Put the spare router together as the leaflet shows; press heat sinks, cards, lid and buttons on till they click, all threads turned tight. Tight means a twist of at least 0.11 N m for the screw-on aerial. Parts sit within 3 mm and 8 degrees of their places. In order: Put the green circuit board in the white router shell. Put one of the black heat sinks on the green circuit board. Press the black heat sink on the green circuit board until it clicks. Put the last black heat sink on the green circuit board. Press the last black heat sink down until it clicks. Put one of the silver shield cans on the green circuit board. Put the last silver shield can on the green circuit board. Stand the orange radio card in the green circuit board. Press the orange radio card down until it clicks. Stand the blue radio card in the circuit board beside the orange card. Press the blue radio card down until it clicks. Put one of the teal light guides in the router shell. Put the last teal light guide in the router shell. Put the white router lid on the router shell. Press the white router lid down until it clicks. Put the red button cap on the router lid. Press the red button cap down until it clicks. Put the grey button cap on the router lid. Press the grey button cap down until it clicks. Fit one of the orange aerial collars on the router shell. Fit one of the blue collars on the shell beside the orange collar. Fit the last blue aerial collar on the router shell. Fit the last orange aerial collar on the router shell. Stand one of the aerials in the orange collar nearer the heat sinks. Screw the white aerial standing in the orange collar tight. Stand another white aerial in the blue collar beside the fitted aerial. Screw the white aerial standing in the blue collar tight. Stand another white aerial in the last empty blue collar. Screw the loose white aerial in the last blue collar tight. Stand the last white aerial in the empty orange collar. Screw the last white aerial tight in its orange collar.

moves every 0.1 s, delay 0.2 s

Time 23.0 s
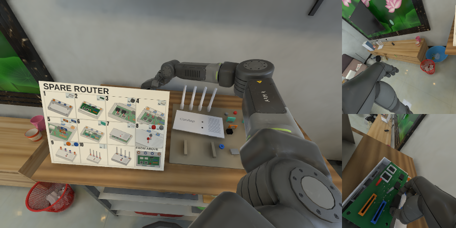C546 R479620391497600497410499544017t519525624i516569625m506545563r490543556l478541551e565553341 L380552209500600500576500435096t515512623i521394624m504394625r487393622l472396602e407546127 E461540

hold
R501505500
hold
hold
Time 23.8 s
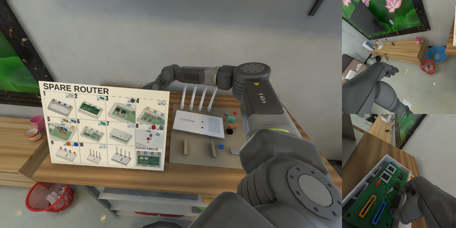C546 R479623391498600496410499544017t517524625i516569625m506545563r490543556l478541551e564554342 L380552209500600500576500435096t515512623i521394624m504394625r487393622l472396602e407546127 E461540

R500503501
R500504500t502536485
R501504500
R500499500
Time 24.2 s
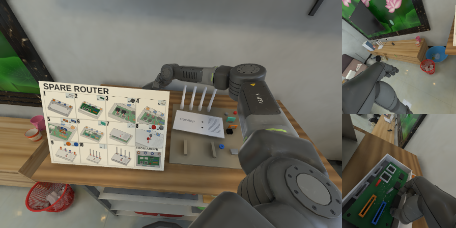C546 R479624391498600491409502542017t517524625i516568625m506545563r490543556l478541551e562555342 L380552209500600500576500435096t515512623i521394624m504394625r487393622l472396602e407546127 E461540

hold
R500499500
hold
hold
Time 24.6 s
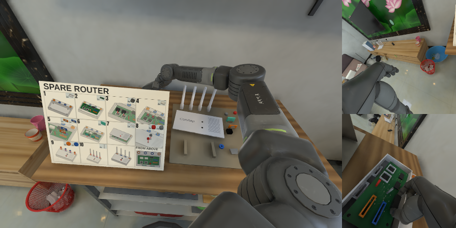C546 R478624391499600491409502542017t517524624i516569625m506545563r490543556l478541551e562555342 L380552209500600500576500435096t515512623i521394624m504394625r487393622l472396602e407546127 E461540

R501499500
hold
R501498500
R500496500
R500495500
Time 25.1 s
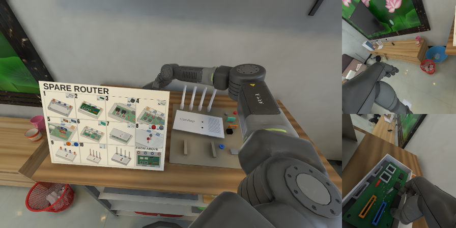C546 R479624391499600491409503542017t517524624i516569625m506545563r490543556l478541551e562555342 L380552209500600500576500435096t515512623i521394624m504394625r487393622l472396602e407546127 E461540

hold
R500497500
hold
hold
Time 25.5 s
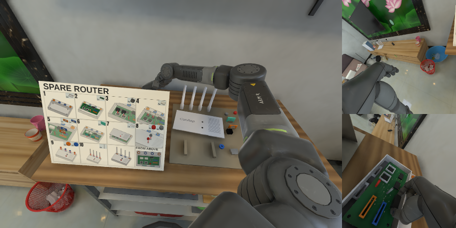C546 R479623391499600491409503542017t517525624i516569625m506545563r490543556l478541551e562555342 L380552209500600500576500435096t515512623i521394624m504394625r487393622l472396602e407546127 E461540

hold
R500499500501499500500
R500500500502498501500
R500502500502497501500
R501504501
R500505500
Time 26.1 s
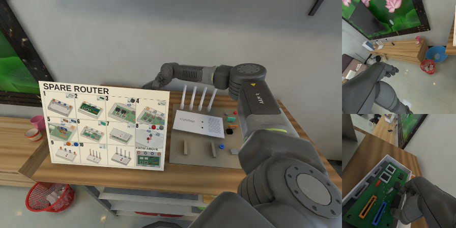C546 R478623392498600493409501540017t517525624i516569625m506545563r490543556l478541551e562555342 L380552209500600500576500435096t515512623i521394624m504394625r487393622l472396602e407546127 E461540

R500505500
R500504499t502536486
R501504500
R501504500
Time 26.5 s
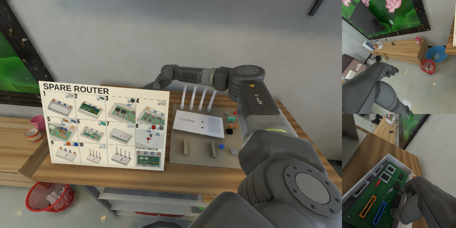C546 R478625392498600493408501539017t516525624i516569625m506545563r490543556l478541551e562556342 L380552209500600500576500435096t515512623i521394624m504394625r487393622l472396602e407546127 E461540

hold
hold
hold
R500501500t502531489i504470489
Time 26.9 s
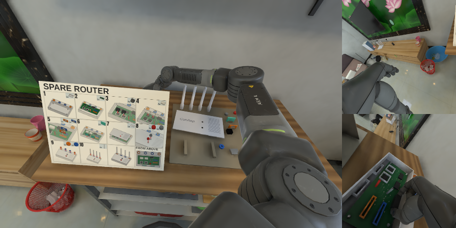C546 R478626392498600493408501539017t516525624i516569625m506545563r490543556l478541551e561557342 L380552209500600500576500435096t515512623i521394624m504394625r487393622l472396602e407546128 E461540

Rt500513497i501487497
Rt500499500i499500500
R500501498500499500500t499499500i499501500
Rt499499500i499502500
Rt500499500i500502500
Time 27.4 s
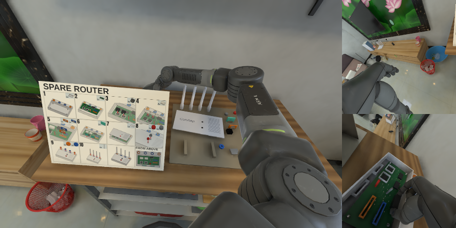C546 R478626392498600493408501539020t516522625i516571626m506545563r490543556l478541551e561557342 L380552209500600500576500435096t515512623i521394624m504394625r487393622l472396602e407546128 E461540

Rt500496500i499504500m500500501r500500501
Rt499493500i499507500m500499505r500499502l500499504
Rt499496500i499508500m500500506r500498506l500499503
Ri499507500m500500506r500499504l501498506
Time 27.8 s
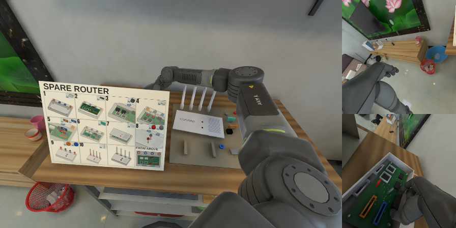C546 R478626392498600493408501539027t516518625i516575625m506544566r490542557l478541553e561557342 L380552209500600500576500435096t515512623i521394624m504394625r487393622l472396602e407546128 E461540

Rt500501500i499505500m500500506r500499506l501499504
R500495501t500501500m500499505r500499505l500500503
R501489500l500500502
R504474498i500498500r500500502
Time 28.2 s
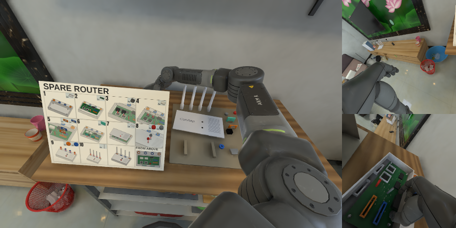C546 R478625392498600493408501539030t515518625i515581625m506544573r490540565l478540558e562557342 L380552209500600500576500435096t515512623i521394624m504394625r487393622l472396602e407546127 E461540

R511461493500501500500i500495500
R527464483501503500500i500494500l501500501e538480488
R545481471501506500500e554486480
R557496463500507500500
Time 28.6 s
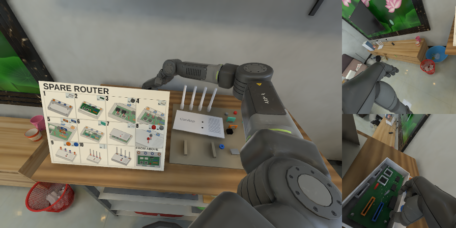C546 R486614388498600494409501541027t515518625i515576625m506543574r490540566l479539559e569552340 L380552209500600500576500435096t515512623i521394624m504394625r487393622l472396602e407546127 E461540

R560500461500507500500
R559501461500506499500
R558501462500506499500
R559501464500507499500
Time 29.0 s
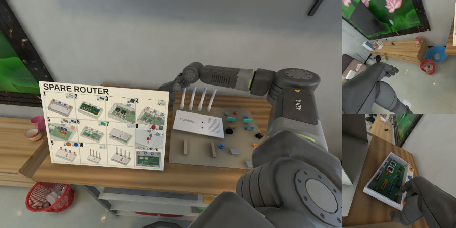C546 R508614373498600495413500550027t515518625i515576625m506543574r490540566l479539560e594552327 L380552209500600500576500435096t515512623i521394624m504394625r487393622l472396602e406546128 E461540

R562502468500507499500
R564502475500507499500e542515442
R567502483500508499500e535516441
R569503488500508499500e528516440
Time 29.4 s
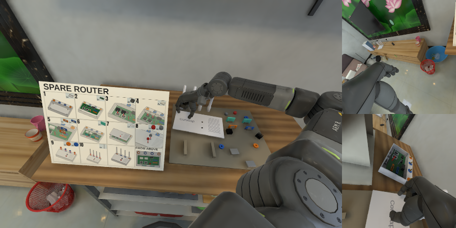C546 R533614362498600497419500558027t515518625i515576625m506543574r490540566l479539560e613557306 L380551209500600500576500435096t515512623i521394624m504394625r487393622l472396602e406546128 E461540

R568502491501508499500e522512442
R568502491500508499500e516509446
R569502491500508499500e512509447
R569502490500508499500e508507451
